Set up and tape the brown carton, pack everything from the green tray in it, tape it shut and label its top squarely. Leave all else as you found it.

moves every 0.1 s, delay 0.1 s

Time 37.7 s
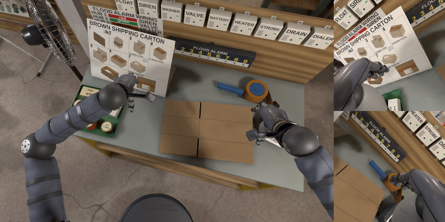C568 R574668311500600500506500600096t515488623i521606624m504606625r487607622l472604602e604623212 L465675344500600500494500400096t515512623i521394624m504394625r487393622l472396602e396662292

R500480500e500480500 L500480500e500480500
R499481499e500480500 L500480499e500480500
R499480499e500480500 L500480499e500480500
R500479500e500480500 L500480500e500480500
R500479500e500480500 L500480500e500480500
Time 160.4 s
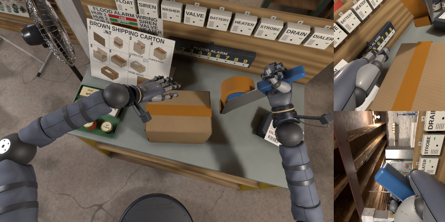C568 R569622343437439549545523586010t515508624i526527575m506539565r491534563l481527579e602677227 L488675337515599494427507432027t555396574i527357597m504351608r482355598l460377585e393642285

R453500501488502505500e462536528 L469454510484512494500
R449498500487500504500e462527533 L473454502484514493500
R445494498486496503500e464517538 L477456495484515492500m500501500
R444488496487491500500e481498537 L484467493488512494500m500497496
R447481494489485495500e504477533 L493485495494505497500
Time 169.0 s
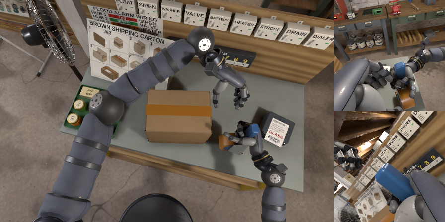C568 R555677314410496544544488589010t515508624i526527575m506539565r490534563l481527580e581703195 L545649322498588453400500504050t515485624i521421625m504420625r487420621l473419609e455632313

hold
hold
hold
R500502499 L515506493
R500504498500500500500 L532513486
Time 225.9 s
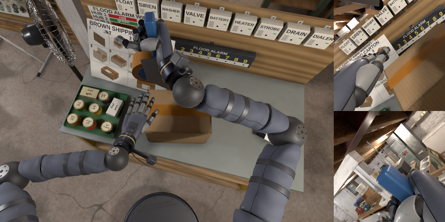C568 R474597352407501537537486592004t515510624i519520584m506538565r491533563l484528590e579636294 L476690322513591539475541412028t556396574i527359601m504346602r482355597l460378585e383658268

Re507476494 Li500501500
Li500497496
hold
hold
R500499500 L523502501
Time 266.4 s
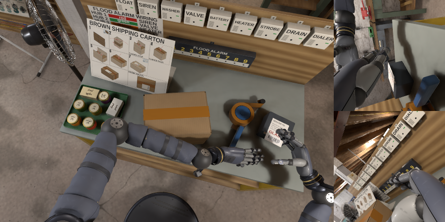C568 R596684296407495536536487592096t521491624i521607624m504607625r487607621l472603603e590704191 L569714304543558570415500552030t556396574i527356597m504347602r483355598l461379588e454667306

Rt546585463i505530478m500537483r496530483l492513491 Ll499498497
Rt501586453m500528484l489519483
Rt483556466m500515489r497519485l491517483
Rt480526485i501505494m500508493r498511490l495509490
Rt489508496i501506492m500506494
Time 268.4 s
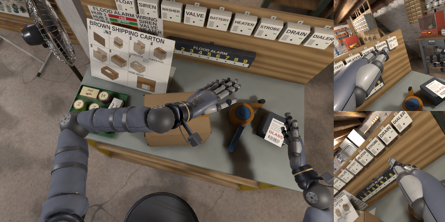C568 R586672305421517559561504579028t555604575i527641601m504653602r482645597l461620588e604692181 L537652318559581501444541428030t556396574i527356597m504347602r483355597l460379588e423659308

R492486498497504502500 L477460503471477481500
R492486498495503503500 L476465502472477480500
R491486498494503504500 L476470501473478480500
R490486497493503505500 L475474499475479480500
R489487496491501507500 L475478498476480480500
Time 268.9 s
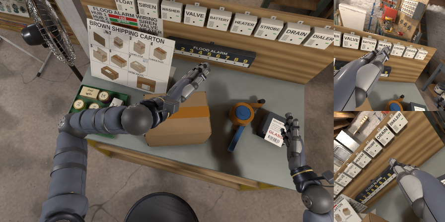C568 R581665304425518564566514574028t555604575i527641601m504653602r482645597l461621588e605690183 L525631319586551496492505400030t556396574i527356597m504347602r483355597l460379588e422661308

R488488496490500508500 L475482497477481480500
R487489496489499508500 L476485496479482481500
R487491496489499508500 L477489496481483482500
R491494497493499506500 L485494497488488488500
L495498499
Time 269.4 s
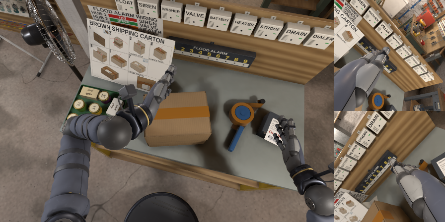C568 R575659302422518560562537569028t555604575i527640601m504653602r482645597l461621588e608688189 L511621318597519514520464409030t556396574i527356597m504347602r483355597l460379588e423665307

L500499500499500499500
hold
hold
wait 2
L501500499
L501501499
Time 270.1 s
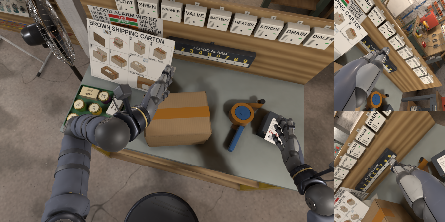C568 R574658301422518560561538569028t555604575i527641601m504653602r482645597l461621588e609687190 L511621318597518515521462410030t556396574i527356597m504347602r483355597l460379587e424665306

hold
hold
hold
B500500503
Ll500498497 B500500514
B500500531
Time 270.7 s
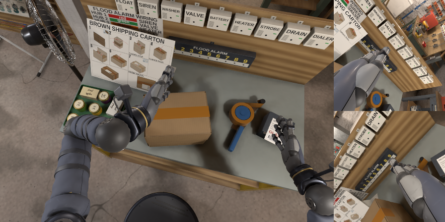C568 R574659302422518559561538569028t555604575i527640601m504653602r482645597l461621588e609687190 L511621318597518515521462410030t556396574i527356597m504347602r483355597l460378587e424666306

R498499501 B500500548
R496499502 L496500501l500498498 B500500559
B500500563
B500500560
Ll499498498 B500500551
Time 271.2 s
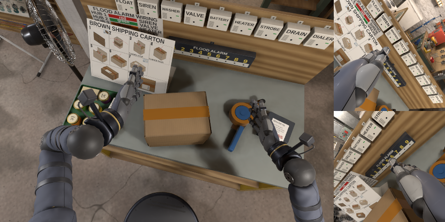C568 R553658316412518545548538579028t555604575i527640601m504653602r482645597l461621588e608687213 L488621320593518532537462415030t556396574i527356597m504347602r483355597l460377586e405666293

B500500537
R502500499 B500500519
L502500500e499496500
R503500499 L503500500
hold
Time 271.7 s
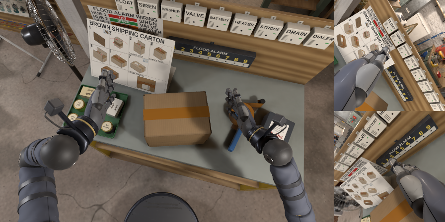C568 R538658323408518534538538584028t555604575i527640601m504653602r482645597l461621588e605687227 L473621320589518543546462420030t556396574i527356597m504347602r483355597l460377585e393665283

R500500500
hold
hold
hold
hold
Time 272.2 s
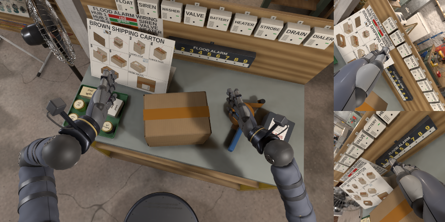C568 R539658323408518534539538584028t555604575i527641601m504653602r482645597l461621588e605687226 L474621320589518543546462420030t556396574i527356597m504347602r483355597l460377585e394665283

R501515509492508495500 L505521507500496509500
R502530518486515489500 L509543515500492517500
R501537519488517487500 L512554520501492519500
R498539514494515487500 L512557520503495516500e501514493
R493539505503510489500 L511561514503499510500e491523483
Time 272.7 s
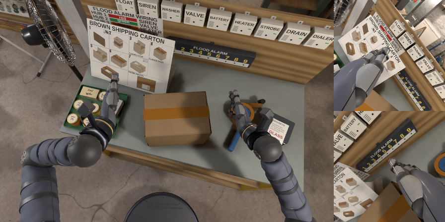C568 R540670329418535546557543570028t555604575i527641601m504653602r482645597l461620588e602687233 L477637325580534550559473424030t556396574i527356597m504347602r483355597l460377585e395668283

R490537497509503492500 L507565506503502504500e485531472
R489535490511496498500 L503567497502504496500e479536461
R490534487511490503500 L501568491500505491500e476535453
R494531488507487508500 L498567487498504488500e476531449
R497528489502486512500 L497565484497503486500
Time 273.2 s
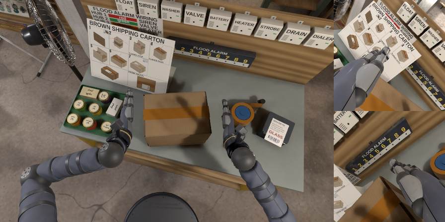C568 R536690328422535552561528574028t555604575i527641601m504653602r482645597l461620588e599695221 L481672328580534548557478421030t556396574i527356597m504347602r483355597l460377585e387684267

R499524490499487513500 L496560483497503486500e490532440
R502518492497490512500 L495553484497503487500e501534437
R503510496498494507500 L496532489498501492500e504522458
L498511496e503508485
hold
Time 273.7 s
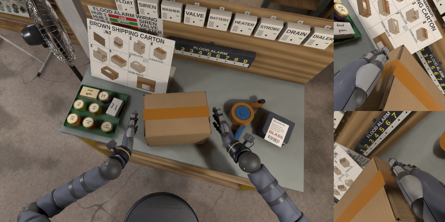C568 R534701322408518534539538584028t555604575i527641601m504653602r482645597l461620588e608685215 L479700320589518543546462420030t556396574i527356597m504347602r483355597l460377585e382699238

L500500501499500500500
hold
hold
hold
hold
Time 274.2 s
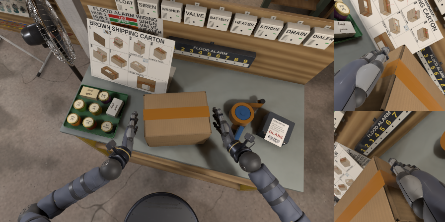C568 R535701323408518534538538584028t555604575i527641601m504653602r482645597l461620588e609685215 L479701320589518543546462420030t556396574i527356597m504347602r483355597l460377585e383699238

hold
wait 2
R491499499 L510499501
R482499499 L520499501
R482500500 L520500501
R487500499500499501500 L514500500
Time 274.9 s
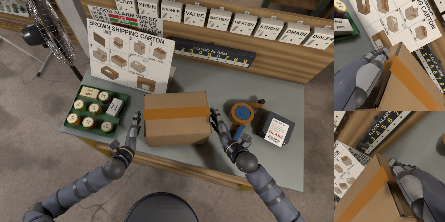C568 R531700322408518534538538584028t555604575i527641601m504653602r482645597l461620588e606689216 L484700320589518543546462420030t556396574i527356597m504347602r483355597l460377585e387701239

R487498495500495502500 L513498496500504498500
R485497491500492503500 L514497493500508496500i500499499
R487497492499493503500i500497503r500499501 L513497493500508496500i500501501
R489497495i500498502m501498503l499501499 L511496495m500504505r499504505l500501501
R489494496i500496504l499500499 L510493497i500505506m500504506r499504505e500497507
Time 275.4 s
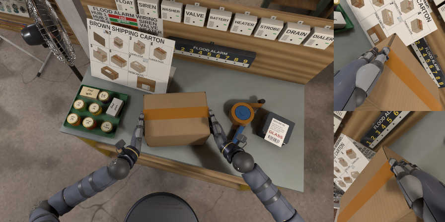C568 R526700320406517529534539586033t555604575i527646594m504657598r482648594l460623585e606688217 L489700319591517539542461418035t556396574i527351590m504341595r483350591l460375582e389703240

R489488497498496503500i500495504m501496505l499500499 L510487499499504496500i501505506m500505507r499505506e499494513
R489478501489496503500m501495506r501496505l500497502e507487522 L509476503490504496500i501507509m501506508r500505507l501502502
R490470506479496503500i501496503m501493508r501495505l500499500 L509468507480505495500i501509511m501508510r500508510l501502503
R491469508475497503500i501495505m501494508r501494506l500496502 L510469510475506494500i501509511m501508510r500507508l501503503
R491473508474497503500m501493508l500499499 L511473511474507494500i501508509m500508510r499507508
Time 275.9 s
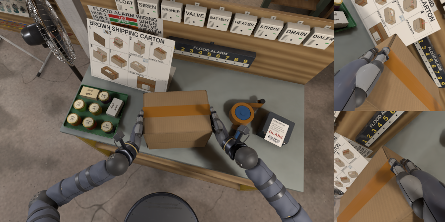C568 R526692322406522528535552578033t555604575i527646593m504657598r482648594l460623585e608684224 L489692320590522537543449426034t556396574i527353592m505342596r483351593l460375583e389697252

R491478507474497504500i500495506m500492509r500496505l500498500 L512477511474507495500i500509509m500509510r499508509l500502501
R491483507474498505500i500494507m500491510r500495506 L512481511474507495500i500509510r499508509l500504502
R491490508474499505500 L512488511474507494500i500508509m500509510r499509510e515481528
R491495510474499505500i500493508r500494507l499498502 L512494513474507494500i500508509m500511511r499509510l501503503
R490501511474499506500i500493509m500490511r500494508l499498503 L512500514474507494500i500509509m500512512r499509510
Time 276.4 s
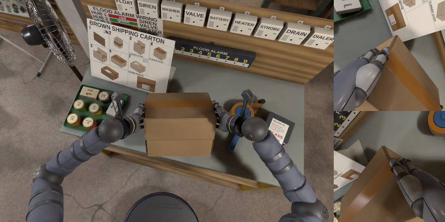C568 R528683327408534519539582543033t555604575i527646592m504657597r482648592l460624582e605676246 L490683327592535520540419458032t556396574i527355595m504344599r482353595l460378584e396685272

R490507511474500507500m500489512r500493508 L512505514474506494500i500509510r499509510
R490513511474500507500i500492510r500492509l500497504 L512511514474505494500l500499500
R489518512474500508500r500490511 L513517514475504494500i500509509m500511511r499508508l500499500
R489524513475501508500i500493508m500489512r500491510l500497504 L513523514474503494500m500512511
R488528513475502508500i500492509m500489512 L513527514474502494500m500512512l500501502
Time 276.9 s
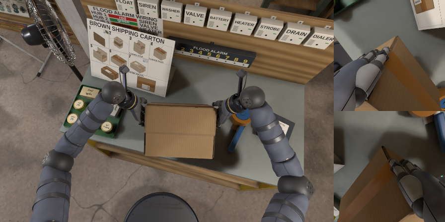C568 R529688333408540505539592497033t555604575i527646593m504656598r482647594l460623583e595672262 L490688335591540496540408499030t556396574i527356597m504346601r482354597l460378585e407677283

R488532513475502509500i500492509m501488513r501491510 L513531513475501494500m500512512r499509508l500500501
R488533513477502509500i500492509r501491510l500499502 L514533511477500494500m500512512e533492511
R488525508486502508500i500491510m501488513r501490511l500498502 L514525506485499493500l500500499e522493507
R487514503495502507500m500487514l500497503 L513512501494498493500l500501500e509500501
R487507500i500490511m500486515r500489512 L512505498l500499499e502505498
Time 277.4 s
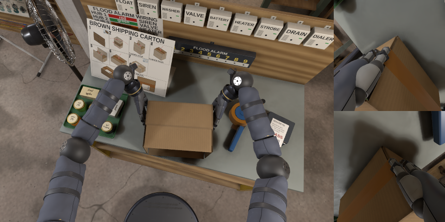C568 R529704339407536491537583459032t555604575i527645594m505656599r482647595l460623584e580670274 L491705342590536477543417536030t556396574i527357597m504346601r482355597l460377586e422671290

R487504499m500486514 L513503497m500513513l500499500
R491505499501502504500i499490510l500499502 L509503497500498495500r499508509
R497506499501500501500 L504505497500500499500
R501505499501500500500m500488512 L499504497501500500500i500508509r499508508l500499499
R504502498501501501500m500490509l500501498 L496501498501499498500i500505506m500509509
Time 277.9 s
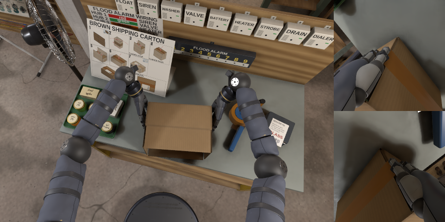C568 R530708338409539488540582459027t555604575i527640600m504650605r482642601l460621587e579670275 L489708341589539475546419535027t556396574i527360600m504349605r482358600l460377585e422670290

R512498496503501502500m500494506r501496503l500502498 L488498498502499497500m500508507r500505505
R520495494506501502500i500498502m500496503r501499500 L479495497505499497500i500503503m500507506r500502502
R517494492514501501500i500506494m500501499r500504496 L482494494514499498500i500497497m500498498r501494494
R507494488524501499500i500508492m500507494r499508492 L491494490525499498500i500495495m500492493r501492492e461523476
R501494485530501498500i500508492m500509492r499508493l500500499 L497494485530499497500i500495494m500491492r500492492e461524471
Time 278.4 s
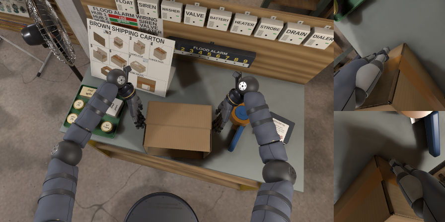C568 R537707336409541492541586468020t555604575i526636605m505642613r483637605l460623585e587672269 L483707340589541480545415525020t556396574i527365606m504359614r482363605l460376584e412674286

R500493484532500499500m500507493r500505495 L499493483531500497500i500496495m500492492r500496496
R499493484532500499500m500505494l500500499 L499493484532500497500i500496495m500495494
R498495485532500498500e529502454 L499495485532500497500
R498499485532500498500l500500501e525501453 L500499485532500497500
R498505484533500498500 L501505483533500497500
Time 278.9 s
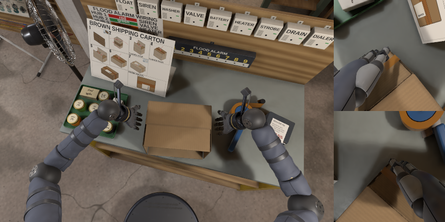C568 R537705329411541518545587521030t555604575i526644597m505653602r483645598l460623585e605677244 L481704333591541505541413473029t556396574i527357597m504347602r482355598l460376584e392684270

R497508483534500498500 L501509482534500497500
R497508483534500499500 L500509483534500497500
R497509484534500499500l500500499 L500509484534500497500
R496510484534500499500l500500499 L500510485534499497500
R497508488524500499500 L501508488524499498500e505520460
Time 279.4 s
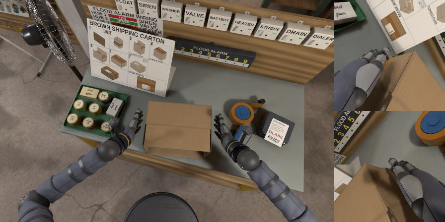C568 R536707321412526540547555569030t555604575i526644597m505654602r483645598l460623586e611681218 L482707325593526527537445425030t556396574i527357597m504347602r482355598l460376584e383696246

R500505495510501500500 Le503508483
L500502501
Rl500500501
L499501501500500500500
hold
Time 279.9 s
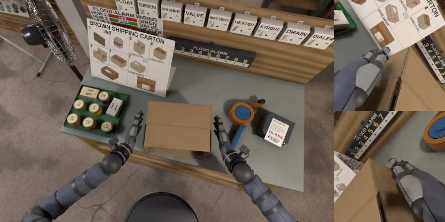C568 R535709318412518544548538579030t555604575i526644597m505654602r483645598l460623584e606688208 L482709322593518532536462415030t556396574i527357597m504347602r482355598l460376584e384701236

R500499499
hold
R500500500
hold
hold
